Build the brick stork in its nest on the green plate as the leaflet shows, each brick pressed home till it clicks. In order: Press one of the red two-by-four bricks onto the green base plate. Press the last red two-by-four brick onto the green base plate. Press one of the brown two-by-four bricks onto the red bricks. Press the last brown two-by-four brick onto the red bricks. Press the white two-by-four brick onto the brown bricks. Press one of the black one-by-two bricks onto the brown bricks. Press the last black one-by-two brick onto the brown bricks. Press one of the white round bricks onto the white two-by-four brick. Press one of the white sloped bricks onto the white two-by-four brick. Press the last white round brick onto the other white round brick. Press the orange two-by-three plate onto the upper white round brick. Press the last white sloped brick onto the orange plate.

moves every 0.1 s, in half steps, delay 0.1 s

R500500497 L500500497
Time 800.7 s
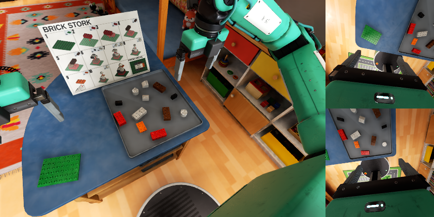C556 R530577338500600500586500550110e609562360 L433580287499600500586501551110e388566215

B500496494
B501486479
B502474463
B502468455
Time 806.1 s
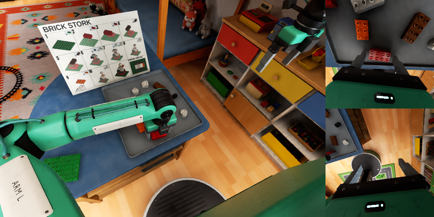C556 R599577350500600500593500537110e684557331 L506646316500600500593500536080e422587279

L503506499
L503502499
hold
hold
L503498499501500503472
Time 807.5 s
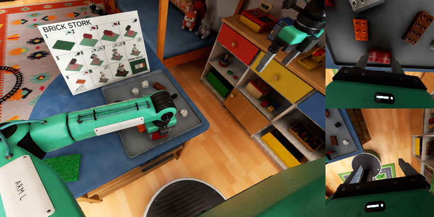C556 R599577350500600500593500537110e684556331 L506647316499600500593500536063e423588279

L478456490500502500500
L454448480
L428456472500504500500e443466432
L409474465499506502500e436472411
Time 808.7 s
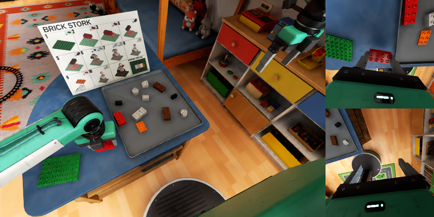C556 R599576350500600500593500537110e684557331 L457636298500600501596500527063e398575227

L400500462
L400500462500504500500
L401504463500506500500
L407506464501506503500
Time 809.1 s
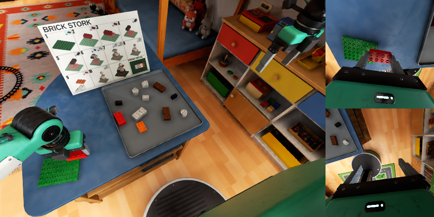C556 R599577350500600500593500537110e684557331 L432636289501600500597499523063e397572206

L422512470501504503500
L442516477499504502500
L469520486
L491520495
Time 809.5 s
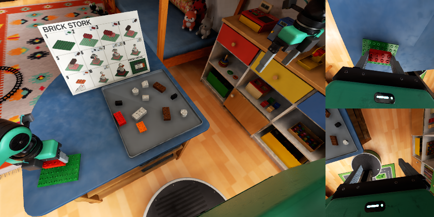C556 R599576350500600500593500537110e684557331 L418639284500600500598500519063e399571193

hold
L503502499
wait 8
L503496499
hold
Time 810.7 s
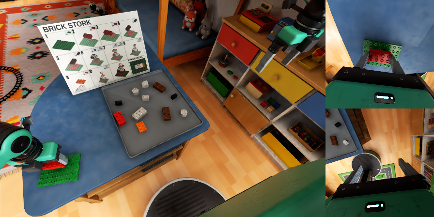C556 R599577350500600500593500537110e684557331 L416642283500600500598500519063e399571193

hold
hold
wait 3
L506508501
L510516503501500498500
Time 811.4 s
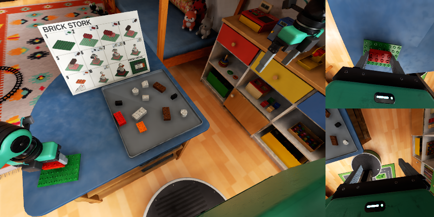C556 R599577350500600500593500537110e684557331 L416642283500600500598500519063e399571193

L508518502
L504514500
L504510500
L503506499
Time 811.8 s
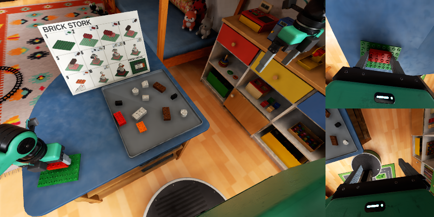C556 R599577350500600500593500537110e684557331 L417646284500600500598499519063e399572194

L503504499
L503506499
L503512499
L501518498
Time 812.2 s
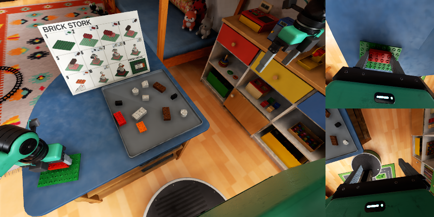C556 R599576350500600500593500537110e684557331 L417647284500600501598500519063e399572194

L502524497
L502530497
hold
hold
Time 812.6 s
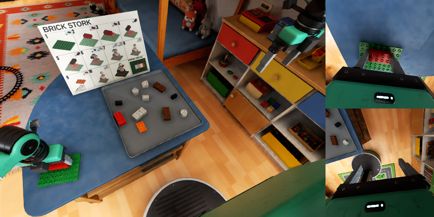C556 R599577350500600500593500537110e684556331 L417647284500600501598500519063e399572195

L502512497
L502504497
L502502497
hold
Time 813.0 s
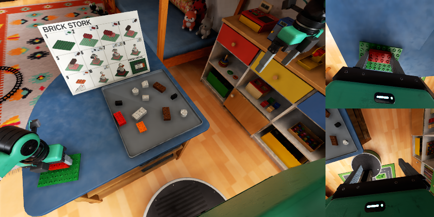C556 R599577350500600500593500537110e684557331 L417647284500600501598500519063e399573194

hold
hold
L503498499500500500500
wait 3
L501498498500500500514
L501498498500500500513
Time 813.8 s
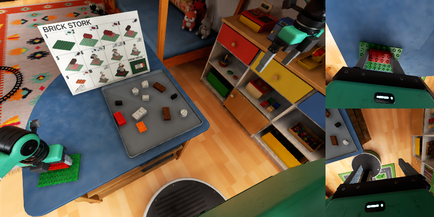C556 R599576350500600500593500537110e684557331 L417647284500600501598500519063e399572194

hold
hold
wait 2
L503488499
L504476500
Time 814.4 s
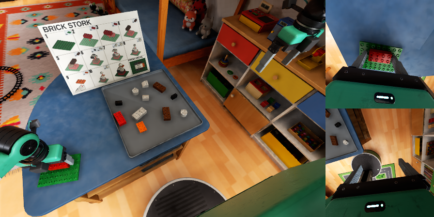C556 R599577350500600500593500537110e684557331 L417647284500600501598500519076e399572194

L511458509498506499500
L521446519498514499500
L535452535499526502500
L547466546499534502500
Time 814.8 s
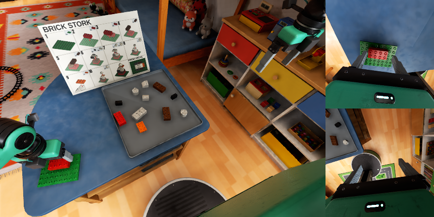C556 R599576350500600500593500537110e684557331 L419641285501600500599499516076e398572196

L552478554500538500500
L553488557500538500500
L554494558500538500500
L554498558500538500500e501506584
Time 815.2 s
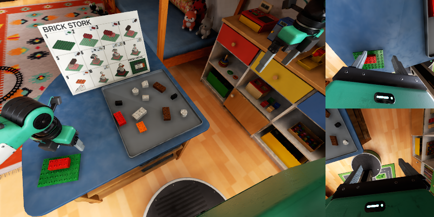C556 R599577350500600500593500537110e684557331 L430634297500600500599500487076e397574210

L555500556502538501500
L554502555502538501500
L554502555500538500500
L553504557500538500500
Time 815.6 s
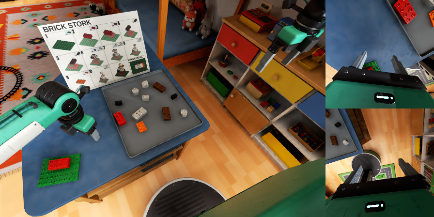C556 R599577350500600500593500537110e684556331 L441634310500600500591500459076e398575228

L554504558502540501500
L554504558502540501500
L555504556500538500500e526506578
L552508554500536500500e530506576
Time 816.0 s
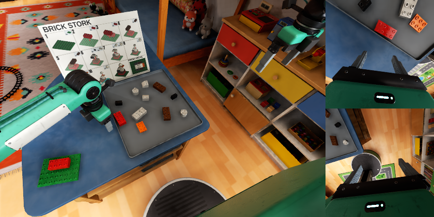C556 R599577350500600500593500537110e684556331 L452635323500600500575500434076e402577245

L546514548502532501500e526506562
L538518538502524501500e523510548
L523518520500512500500
L509516505500504500500
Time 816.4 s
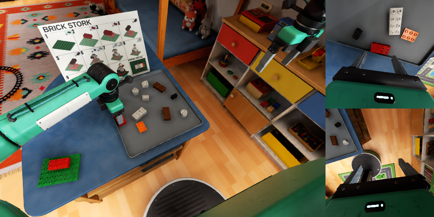C556 R599577350500600500593500537110e684557331 L462638333499600500557500418076e407578258

L503510499
hold
hold
hold
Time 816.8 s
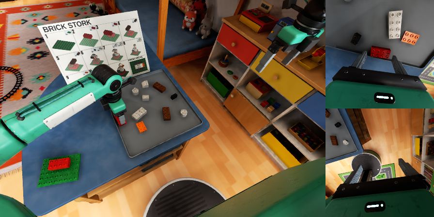C556 R599577350500600500593500537110e684557331 L463641334500600500556500417076e408580260

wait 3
L504508498503500499504
L504518498
L502524497
L501526498
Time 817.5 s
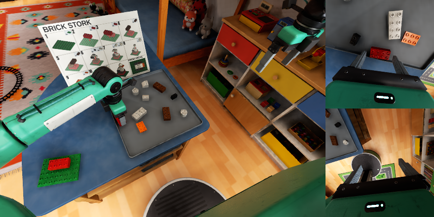C556 R599577350500600500593500537110e684557331 L463642334500600501556501417080e408581259

L503522499
L503512499
L503504499
hold
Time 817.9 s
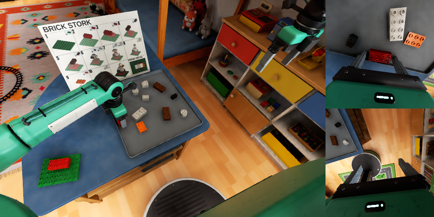C556 R599577350500600500593500537110e684557331 L463647334500600501556501417080e408583259

hold
hold
L503498499500500500472
hold
hold
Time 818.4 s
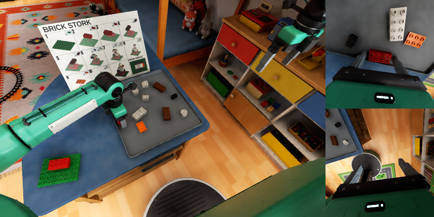C556 R599577350500600500593500537110e684557331 L463648334500600501556501417079e408583259

hold
hold
hold
L501486498
L500472496500498500500
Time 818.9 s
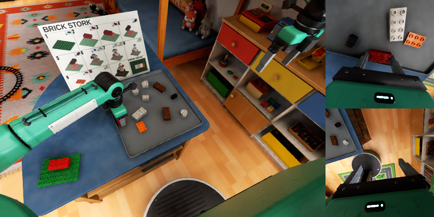C556 R599577350500600500593500537110e684557331 L463647334500600501556501417063e408583259

L491458483500492500500
L479450469500486500500
L466458452500476500500
L458472441500466500500
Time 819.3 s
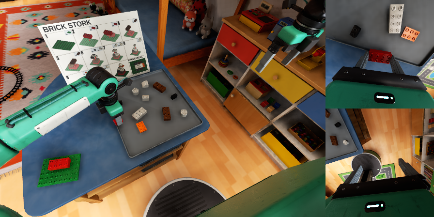C556 R599577350500600500593500537110e684557331 L460638329500600502562501422063e406580255

L454482436497462501500e473486428
L454490433497462501500e476488426
L454494433500462500500e482494424
L452498432500462500500e483494418
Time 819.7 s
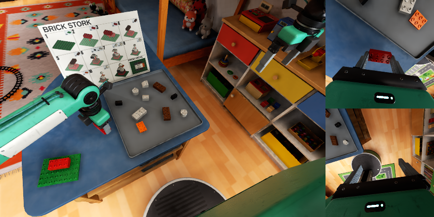C556 R599577350500600500593500537110e684556331 L449635315500600501582501442063e400576239

L452498432498462499500
L453498433498460499500
L453498433500462500500
L452498435499462502500
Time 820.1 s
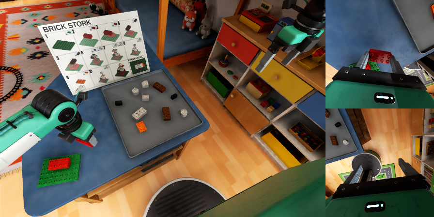C556 R599577350500600500593500537110e684557331 L438635301500600501595500469063e397575220

L453500433499462502500
L453502433498462499500
L452502432500462500500
L452504435500462500500
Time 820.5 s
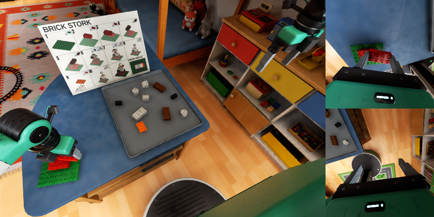C556 R599577350500600500593500537110e684557331 L428635287500600501600500497063e398573201

L461512444500468500500
L469518454500476500500
L483518474499486502500
L496516491
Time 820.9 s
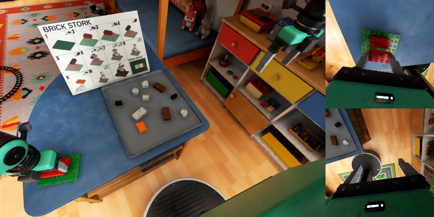C556 R599577350500600500593500537110e684557331 L419638275500600501598500519063e401570186

L503510499
hold
hold
hold
hold
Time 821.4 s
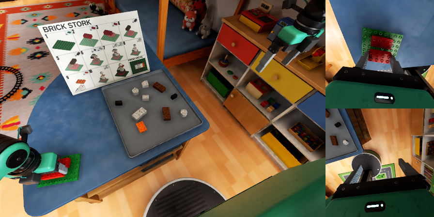C556 R599577350500600500593500537110e684557331 L419640275499600500598501519063e401570185

hold
L500510500
L500520500500502500500
L501524503
L502520504
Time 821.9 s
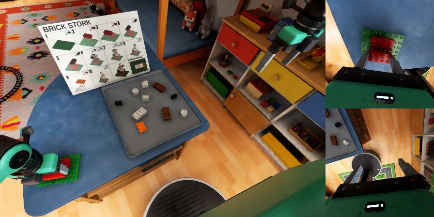C556 R599577350500600500593500537110e684557331 L419643275499600500598500519063e401570185

L502512504
L502506501
L501506498
L503508499
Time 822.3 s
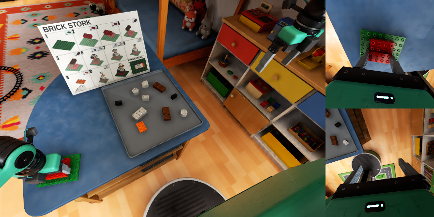C556 R599577350500600500593500537110e684557331 L419646276499600500598500519063e400571187

L503510499
L503518499
L503524499
L503526499
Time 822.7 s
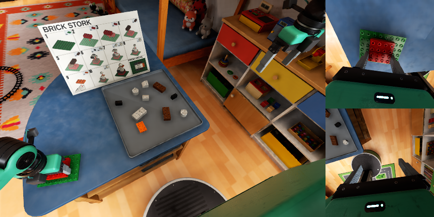C556 R599577350500600500593500537110e684557331 L419647276499600500598501519063e400571187

L503524499
L503522499
L503512499
L503502499
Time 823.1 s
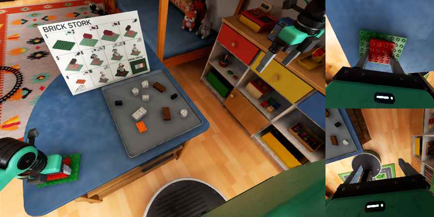C556 R599577350500600500593500537110e683557331 L419648276499600501598501519063e400571187

L503500499
hold
hold
hold
L504500498501500498514
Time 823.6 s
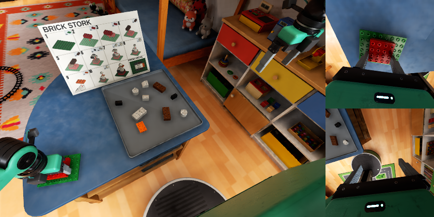C556 R599576350500600500593500537110e684557331 L419648276499600501598501519063e400571187

L504500498501500498513
L503498499
hold
hold
hold
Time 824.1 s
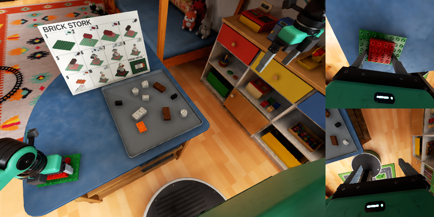C556 R599576350500600500593500537110e684557331 L419648276500600501598500519076e400571187

L501486498
L504470500500502500500
L516446509
L532432521
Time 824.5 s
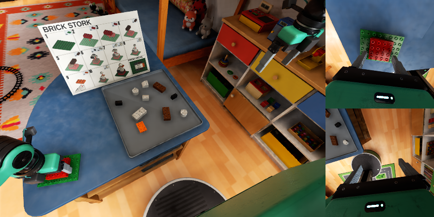C556 R599576350500600500593500537110e684557331 L420643276500600501598500518076e401571186

L557440538e485504556
L578458553500502500500e483508585
L590476560e483510604
L593490562
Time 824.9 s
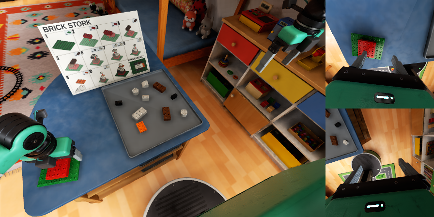C556 R599577350500600500593500537110e684557331 L432632286500600501599500517076e398571196

L592500561500502500500
L592504561
L593504562
L593504562
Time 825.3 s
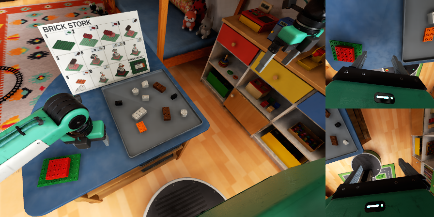C556 R599576350500600500593500537110e684557331 L452632299499600501599500516076e397575221

L593504562500502500500e527514620
L593504562e535510618
L593504562
L593506562501502498500
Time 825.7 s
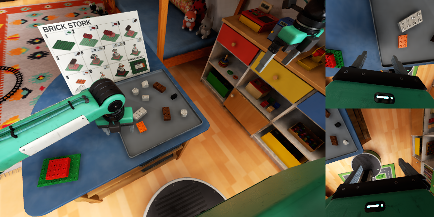C556 R599576350500600500593500537110e684557331 L472633313499600500599501515076e403578248

L593504562
L592504561
L592504561e566508592
L592504561500502500500e571504588
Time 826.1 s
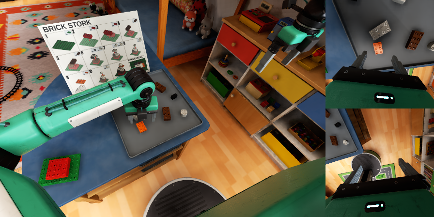C556 R599577350500600500593500537110e684557331 L492634327500600500599500515076e415581271

L590506560e573506580
L587510558
L572514547503502499500
L556518535
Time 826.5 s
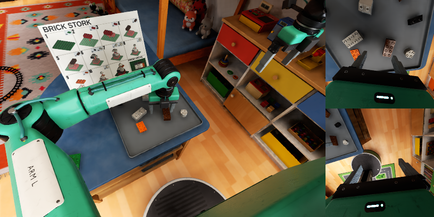C556 R599577350500600500593500537110e683557331 L510636340499600500599501514076e431582289

L531520518
L510520506
L502512501500502500500
hold
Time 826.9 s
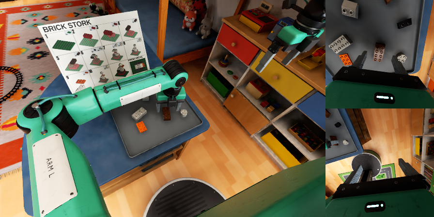C556 R599577350500600500593500537110e683557331 L516641344500600501599500513076e438585294

hold
hold
L501500498
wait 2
L500508496502498501472
L497518494
